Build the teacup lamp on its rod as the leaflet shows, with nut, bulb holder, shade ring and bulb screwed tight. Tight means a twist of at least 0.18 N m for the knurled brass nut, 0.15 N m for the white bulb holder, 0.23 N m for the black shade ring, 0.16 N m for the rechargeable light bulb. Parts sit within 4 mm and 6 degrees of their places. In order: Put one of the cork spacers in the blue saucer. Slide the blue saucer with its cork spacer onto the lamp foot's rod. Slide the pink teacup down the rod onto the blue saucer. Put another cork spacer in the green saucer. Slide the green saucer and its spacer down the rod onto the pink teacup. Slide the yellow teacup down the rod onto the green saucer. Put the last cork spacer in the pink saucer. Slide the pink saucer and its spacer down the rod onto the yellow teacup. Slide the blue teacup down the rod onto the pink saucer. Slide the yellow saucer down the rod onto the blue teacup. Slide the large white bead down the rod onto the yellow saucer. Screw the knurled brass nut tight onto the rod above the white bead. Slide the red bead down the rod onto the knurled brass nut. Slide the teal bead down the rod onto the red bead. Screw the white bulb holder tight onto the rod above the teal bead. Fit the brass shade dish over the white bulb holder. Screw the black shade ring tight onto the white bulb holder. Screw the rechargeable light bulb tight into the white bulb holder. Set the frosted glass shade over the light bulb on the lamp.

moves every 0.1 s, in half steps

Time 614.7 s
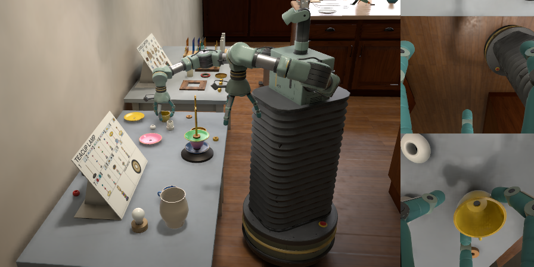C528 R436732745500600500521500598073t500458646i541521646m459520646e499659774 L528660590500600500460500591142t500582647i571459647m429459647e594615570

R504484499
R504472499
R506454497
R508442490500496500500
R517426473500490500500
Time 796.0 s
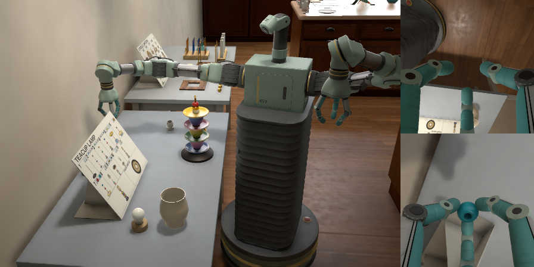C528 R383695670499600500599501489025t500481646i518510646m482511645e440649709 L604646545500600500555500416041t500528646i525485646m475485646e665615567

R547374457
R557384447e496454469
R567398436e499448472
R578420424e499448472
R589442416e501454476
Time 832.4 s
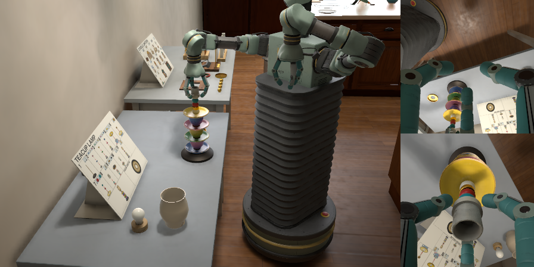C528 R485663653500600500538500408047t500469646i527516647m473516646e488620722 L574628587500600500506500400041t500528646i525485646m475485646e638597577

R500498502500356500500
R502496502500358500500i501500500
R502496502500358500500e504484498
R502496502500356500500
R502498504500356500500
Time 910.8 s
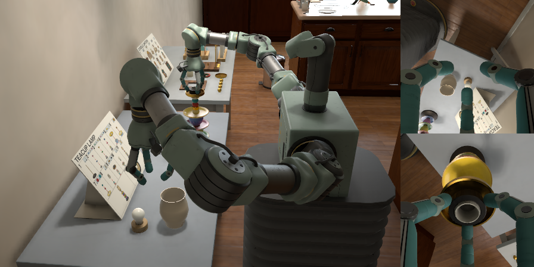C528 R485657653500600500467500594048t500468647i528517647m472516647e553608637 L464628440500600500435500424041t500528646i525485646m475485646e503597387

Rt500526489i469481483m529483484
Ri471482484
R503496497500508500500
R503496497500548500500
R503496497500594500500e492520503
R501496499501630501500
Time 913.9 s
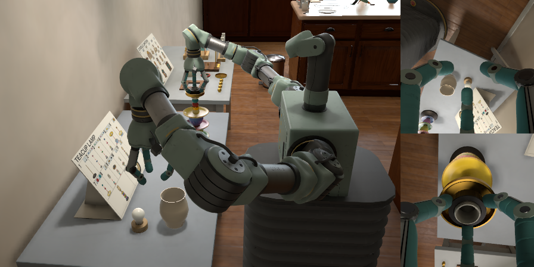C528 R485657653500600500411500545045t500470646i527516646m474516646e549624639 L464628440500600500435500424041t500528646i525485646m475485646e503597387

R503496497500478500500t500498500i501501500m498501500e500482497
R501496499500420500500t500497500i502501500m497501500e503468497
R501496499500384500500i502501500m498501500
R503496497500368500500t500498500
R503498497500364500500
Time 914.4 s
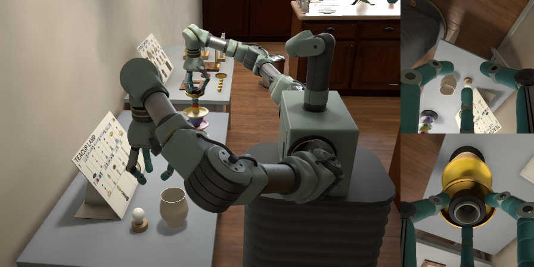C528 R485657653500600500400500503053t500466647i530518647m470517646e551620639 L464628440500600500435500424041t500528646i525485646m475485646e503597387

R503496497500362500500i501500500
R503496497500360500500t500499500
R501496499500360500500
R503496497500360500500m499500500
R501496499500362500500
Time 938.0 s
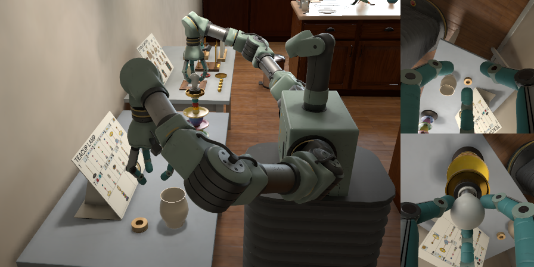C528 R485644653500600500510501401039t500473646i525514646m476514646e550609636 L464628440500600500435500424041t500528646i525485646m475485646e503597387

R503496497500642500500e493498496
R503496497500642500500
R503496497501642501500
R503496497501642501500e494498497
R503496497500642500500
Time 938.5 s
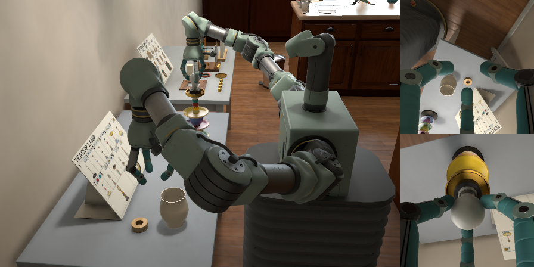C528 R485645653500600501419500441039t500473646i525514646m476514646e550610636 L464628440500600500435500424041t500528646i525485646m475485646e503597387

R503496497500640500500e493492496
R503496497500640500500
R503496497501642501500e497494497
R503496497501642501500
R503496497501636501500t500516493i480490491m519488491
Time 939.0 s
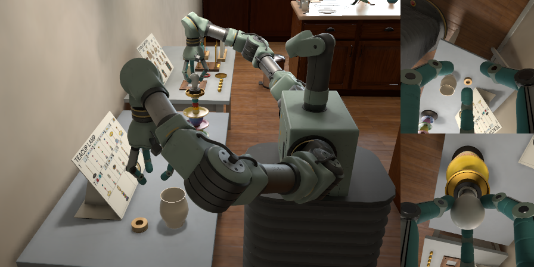C528 R485645653500600500408500540039t500473646i525514646m476514646e550609636 L464628440500600500435500424041t500528646i525485646m475485646e503597387

R503496497500600500500t500506498i493497498m507496498
R503496497500558500500t500499500i501500500m499500500
R503496497500524500500t500498500i502501500m499501500
Rt500497500i502501500m498501500
Rt500497500i502502500m497501500
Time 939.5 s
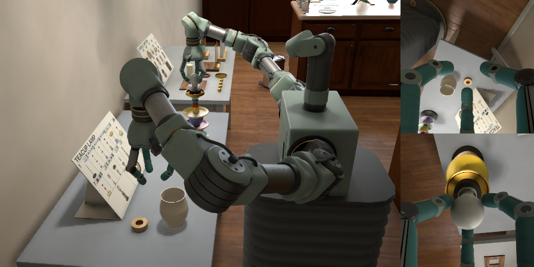C528 R485645653501600500428500570046t500469646i528515646m474516647e549610636 L464628440500600500435500424041t500528646i525485646m475485646e503597387

hold
Rm497501500
Rt500499500m498501500
R501496499500474500500t500499500i501501500
R501496499500428500500t500498500
R503496497500386500500
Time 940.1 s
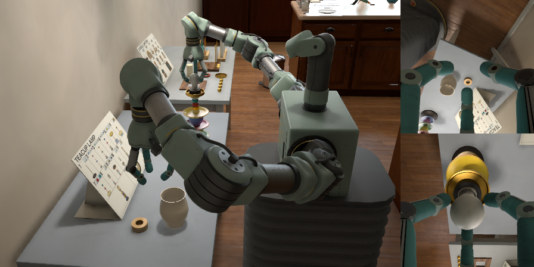C528 R485645653501600500414500551052t500466646i529517646m471517647e549610636 L464628440500600500435500424041t500528646i525485646m475485646e503597387

R503496497500364500500
R503496497500356500500
R503496497500354500500
R503496497500354500500
R501496496500354500500
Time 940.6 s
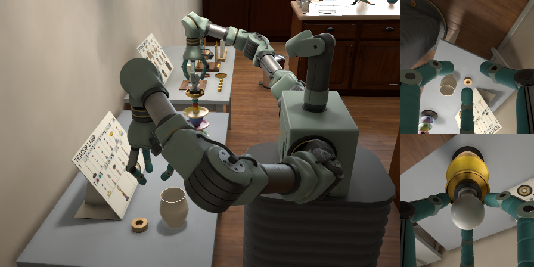C528 R485645653500600500413500450052t500465646i530517646m471517647e550607636 L464628440500600500435500424041t500528646i525485646m475485646e503597387

R501496499500354500500
R503496497500354500500
R503496497500354500500
R503496497500354500500
R503496497500354500500
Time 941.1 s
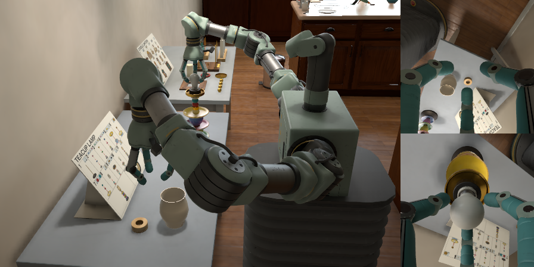C528 R485645653500600500503500400052t500465646i530517646m471517647e551605635 L464628440500600500435500424041t500528646i525485646m475485646e503597387

R503496497500354500500
R503496497500354500500
R503496497500354500500e496496496
R503496497500354500500
R503496497500354500500e493502499
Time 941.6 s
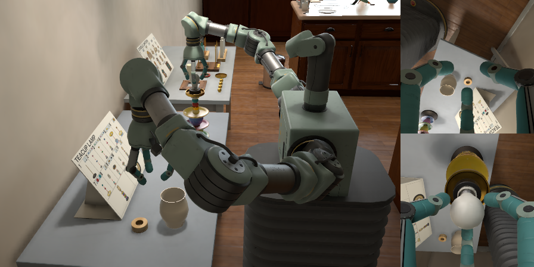C528 R485645653500600500590500456052t500465646i530517646m471517647e551603634 L464628440500600500435500424041t500528646i525485646m475485646e503597387

R501496499500354500500
R503498497500354500500e496504499
R503498497500354500500
R503496497500354500500e493504499
R503496497500354500500
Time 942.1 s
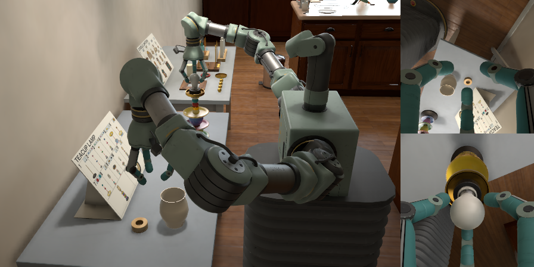C528 R485645653500600500581500558052t500465646i530517646m471517647e551603634 L464628440500600500435500424041t500528646i525485646m475485646e503597387

R503496497500354500500e493504499
R504496499500354500500
R503496500500354500500
R501496499500374500500t500508501i494496501m505497500
R503496497500412500500t500510501i492495501
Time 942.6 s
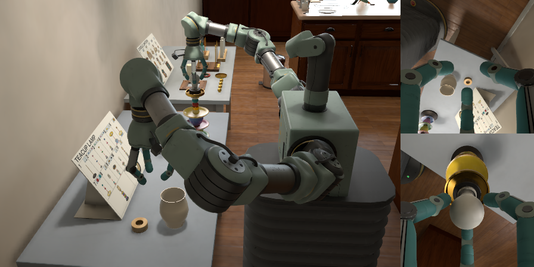C528 R485645653500600500493500600047t500469647i527515647m473516647e551602634 L464628440500600500435500424041t500528646i525485646m475485646e503597387

R503496497500450500500t500505500i496498500
Rm505497500
Rt500510496i489494495m511494496
Rt500518493i480488491m520490491
R503496497t500520492i478487489m521489489
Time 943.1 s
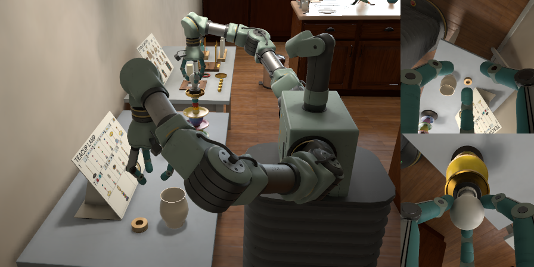C528 R485645653500600500478500598039t500472647i524514646m476514646e551602634 L464628440500600500435500424041t500528646i525485646m475485646e503597387

Rt500518493i480488491m519490491
R503494497500508500500i481488491
R503494497500548500500
R503494497500594500500
R503496497501628501500
R503496497501642501500
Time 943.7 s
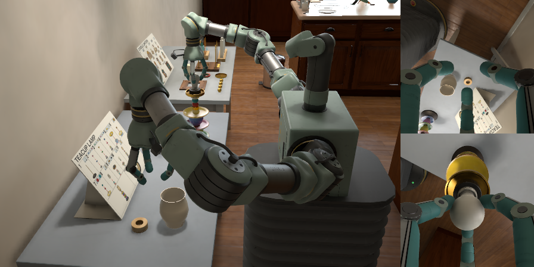C528 R485645653500600500521500598039t500473647i524513646m476514646e551603634 L464628440500600500435500424041t500528646i525485646m475485646e503597387

R503494497501646501500t500519492i478487489m521487489
R503494497500648500500t500521491i476485487m523486487
R503494497500648500500t500523490i473484485m525484485
R503494497500648500500
R503494497500648500500
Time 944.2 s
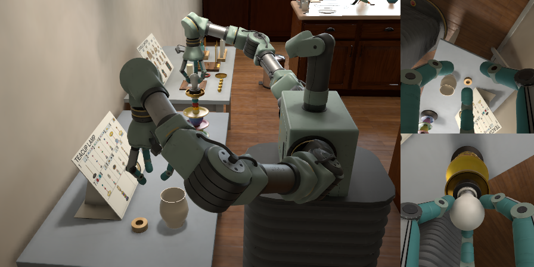C528 R485645653500600500596500527038t500473647i524513646m476514646e551606635 L464628440500600500435500424041t500528646i525485646m475485646e503597387

R503494497500648500500
R503494497500648500500
R503494497501648499500
R503494497501648499500
R503494497501648499500e486518500
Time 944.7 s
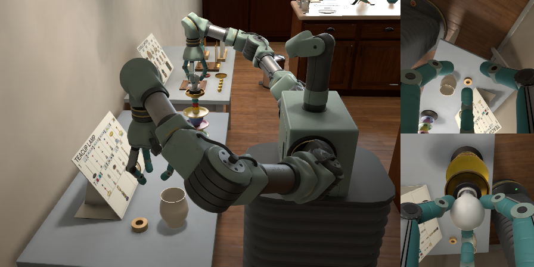C528 R485645653500600500568500427038t500473646i524514646m476514646e550609636 L464628440500600500435500424041t500528646i525485646m475485646e503597387

R503494497501648501500
R503494497501648501500
R503494497500646500500
R503494497500644500500
R503494497500642500500
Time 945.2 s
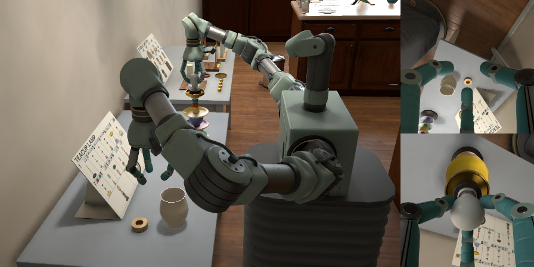C528 R485646653500600500467500406038t500473646i524514646m477514646e549613637 L464628440500600500435500424041t500528646i525485646m475485646e503597387

R503494497500640500500e491500497
R503494497500640500500
R503494497500640500500e493494496
R503494497501640501500
R503494497501640501500e494494497
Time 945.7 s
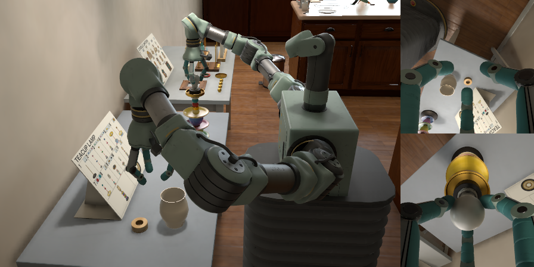C528 R485646653500600500402500480038t500473647i524513646m477514646e549613637 L464628440500600500435500424041t500528646i525485646m475485646e503597387

R503494497500640500500
R503494497500640500500
R503494497500616500500t500512496i486491494m513491494
Rt500501500i499500500m501500500
R503494497501504501500t500499500i501501500m499501500e500486497
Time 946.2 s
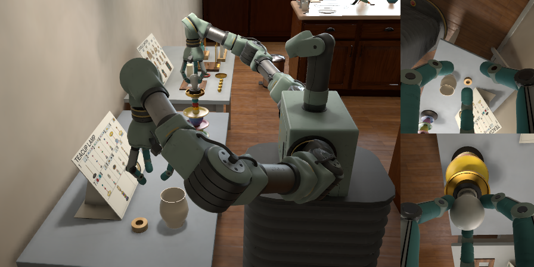C528 R485646653500600500423501564040t500472647i525514646m476514646e548614637 L464628440500600500435500424041t500528646i525485646m475485646e503597387

R503494497501438501500t500498500i502501500m498501500e504474496
R503494497500390500500t500497500i502501500m497501500
R503496497500364500500t500495500i504502500m496502500
R501496499500356500500m496502500
R501498499500354500500
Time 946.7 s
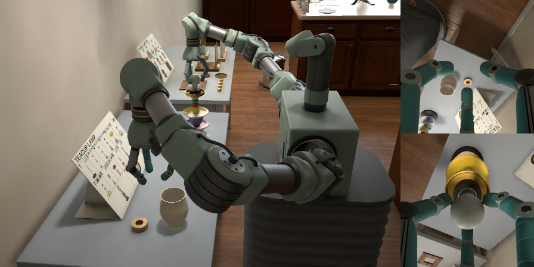C528 R485645653500600500400500498051t500466647i529516647m471517647e550610636 L464628440500600500435500424041t500528646i525485646m475485646e503597387

R501498499500354500500t500499499
R503496497500354500500
R503496497500356500500
R503496497500358500500
R503496497500358500500
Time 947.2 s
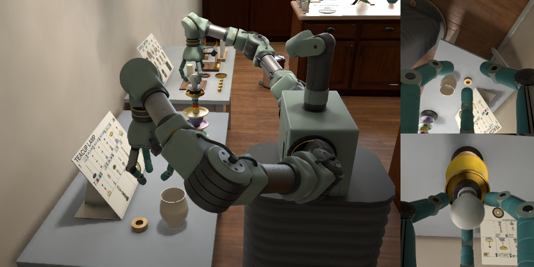C528 R485646653500600500445500416053t500465646i530517647m470517647e550607636 L464628440500600500435500424041t500528646i525485646m475485646e503597387

R503496497500356500500
R503496497501356501500
R503496497501354501500
R503496497500354500500
R503496497500354500500
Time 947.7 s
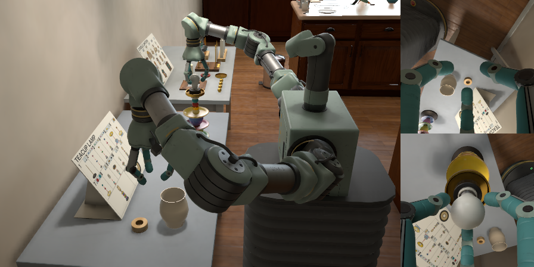C528 R485646653500600500556500417053t500465646i530517647m470517647e551604635 L464628440500600500435500424041t500528646i525485646m475485646e503597387

R503496497500354500500
R503496497500354500500e494498497
R503496497500352500500
R503496497500352500500
R504498499500354500500e493502499
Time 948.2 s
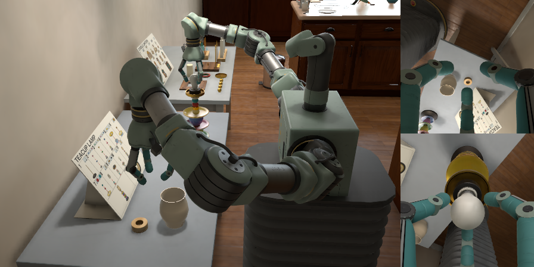C528 R485646653500600500599500511053t500465646i530517647m470517647e551603635 L464628440500600500435500424041t500528646i525485646m475485646e503597387

R503496497500354500500
R503496497500354500500
R503496497500354500500e493502499
R503496497499354501500
R503498497500354500500
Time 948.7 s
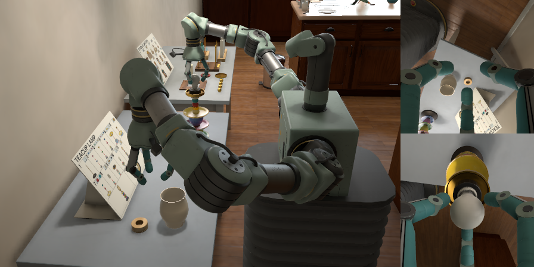C528 R485646653500600500538500593053t500465646i530517647m470517647e551603635 L464628440500600500435500424041t500528646i525485646m475485646e503597387

R503496497500370500500t500507500i495498500m507496500
R503496497500406500500t500510500m509495500
R503496497500446500500t500504500i495498500m505497500
R501496499500476500500t500499500i495497500m501500500
R501496499t500503499i496497499m505498498
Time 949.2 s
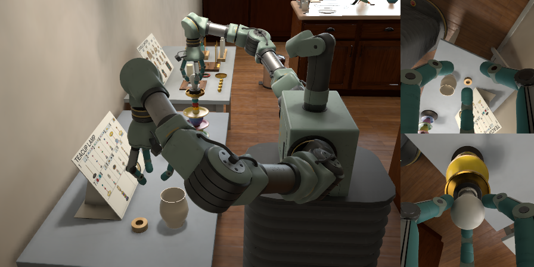C528 R485645653500600500474500597044t500470647i526515647m474514647e551602634 L464628440500600500435500424041t500528646i525485646m475485646e503597387

Rt500513496i487492494m516491493
Rt500521492i479487489m525486488
Rt500524490i475485486m528484485
Rm527484485
hold
Rt500517493i482488491m520487490
R503492497t500516494i483489492m519488491
hold
Rt500517493i482488491m520487490
R503492497t500516494i483489492m519487491
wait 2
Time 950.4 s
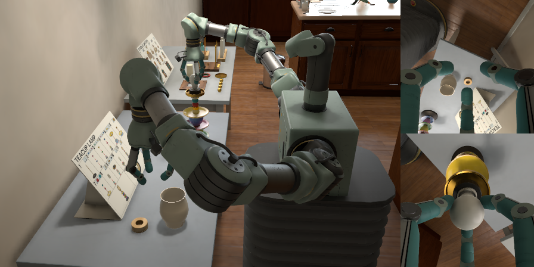C528 R485646653501600500473500596039t500472647i524514646m476513647e551602634 L464628440500600500435500424041t500528646i525485646m475485646e503597387

R503492497501548501500e490512502
R503492497501596501500e487518504
R503492497501634501500t500519492i481488490m521486489
R503492497500646500500t500517493i483489492m518487491
R503492497501648501500t500518493i482488491m520486490
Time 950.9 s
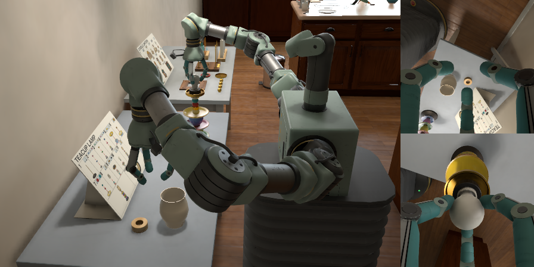C528 R485646653500600500537500593039t500472647i524514646m476514647e551605635 L464628440500600500435500424041t500528646i525485646m475485646e503597387

R503492497501648501500t500520491i479487489m522484488
R503492497501646501500t500522490i477485487m525483486
R503492497500644500500t500523490i476485487m526482485
R503492497500646500500
R503492497500646500500
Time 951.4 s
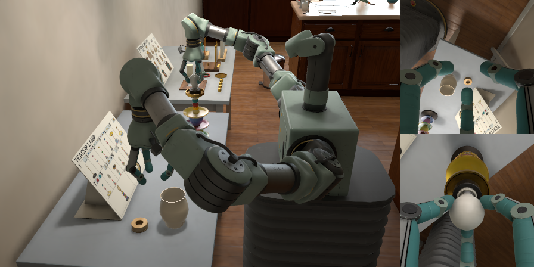C528 R485646653500600499599500511039t500473646i523514646m476513647e550608636 L464628440500600500435500424041t500528646i525485646m475485646e503597387

R503492497503648500500
R503492497501648499500
R501492499501650499500
R501492499500650500500
R503492497501648501500
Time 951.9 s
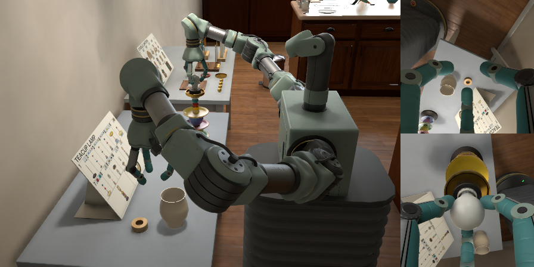C528 R485646653501600500555499416039t500473646i523514646m476514647e549611637 L464628440500600500435500424041t500528646i525485646m475485646e503597387

R503492497501648501500i476483486m525481485
R503492497500646500500
R503492497500644500500
R503492497500644500500e486502497
R503492497500642500500e489498497
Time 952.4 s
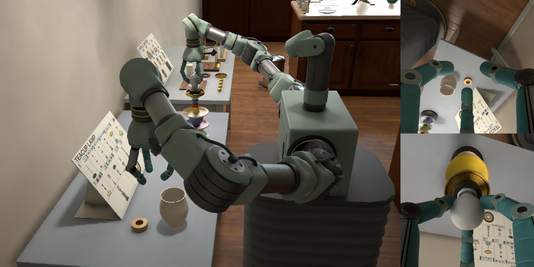C528 R485646653500600500453500412038t500473646i524514646m477514646e549614637 L464628440500600500435500424041t500528646i525485646m475485646e503597387

R503492497500642500500e490494496
R503492497500642500500e490494496
R503492497500642500500e490496496
R503492497500642500500m524480485e493494496
R503492497500642500500
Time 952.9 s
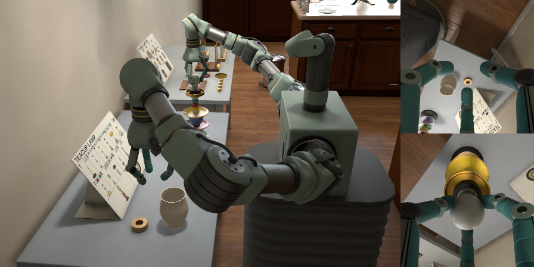C528 R485646653500600500400500497038t500473646i524514646m477514646e549614637 L464628440500600500435500424041t500528646i525485646m475485646e503597387

R503492497500644500500
R503492497500620500500t500512495i487492494m513489494
R503492497500574500500t500501500i500500501m501500500
R503492497501504501500t500499500i501501500m499501500e497488497
R504492496501436501500t500498500i502502500m498502500e504472496
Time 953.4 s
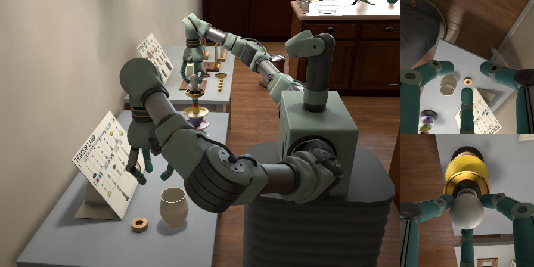C528 R485646653500600500422500563042t500470647i526514647m475514647e548615637 L464628440500600500435500424041t500528646i525485646m475485646e503597387

R504494496500386500500t500497499i503502499m497502499e503468494
R503496497500362500500t500496499i504502499m495503499
R501496499500352500500i504502500
R501498499500350500500t500498500i502501500
R503498497500348500500m499500500
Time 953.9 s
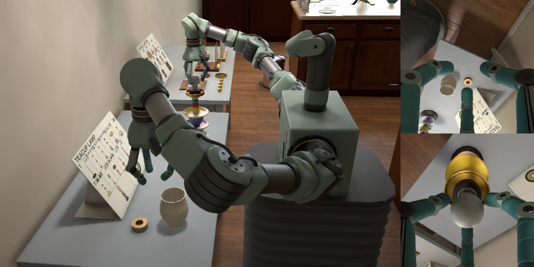C528 R485646653500600500404500473053t500466646i530517646m470517646e550610636 L464628440500600500435500424041t500528646i525485646m475485646e503597387

R503496497500350500500
R503496497500350500500
R503496497500352500500
R503496497500354500500
R503496497500352500500
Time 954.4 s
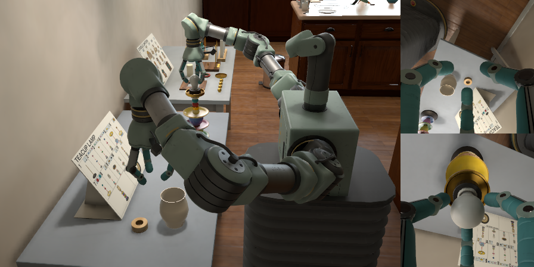C528 R485646653500600499481499402053t500466646i530517646m470517646e551607636 L464628440500600500435500424041t500528646i525485646m475485646e503597387

R503496497500352500500
R503496497501350501500
R503496497501350501500
R503496497501348501500
R503496497500348500500
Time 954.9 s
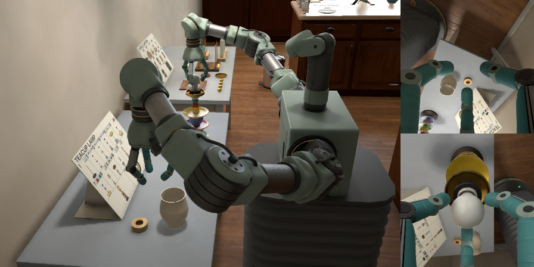C528 R485646653500600500579500439053t500466646i530517646m470517646e551604635 L464628440500600500435500424041t500528646i525485646m475485646e503597387

R503496497500348500500
R503496497500350500500
R503496497500352500500e496496496
R503496497500368500500t500506500i494497500m505497500
R504496499500404500500t500501500i498499500m502500500e492506500
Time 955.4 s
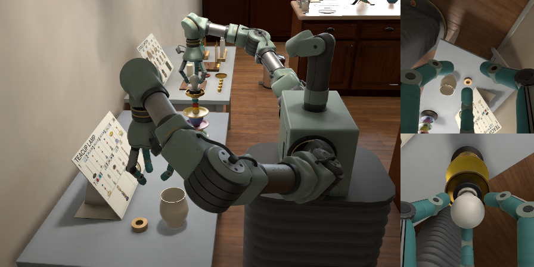C528 R485646653500600500591500542051t500467646i529517646m471517646e552602634 L464628440500600500435500424041t500528646i525485646m475485646e503597387

R503496497500444500500t500508498i490494497m510495497
R503498497500474500500t500504500i496498500m504498500
Ri501500501
Rt500505498i492495497m507496498
Rt500513495i481488491m518490492
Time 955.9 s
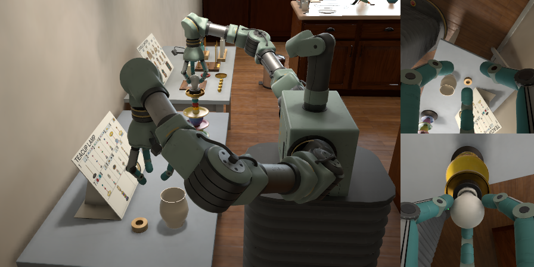C528 R485646653500600500577500563043t500471647i526516647m474515646e551603635 L464628440500600500435500424041t500528646i525485646m475485646e503597387

Rt500520491i473483485m526485486
Ri474484486m525486487
hold
R503494497501518501500e493510502
R503494497501560501500
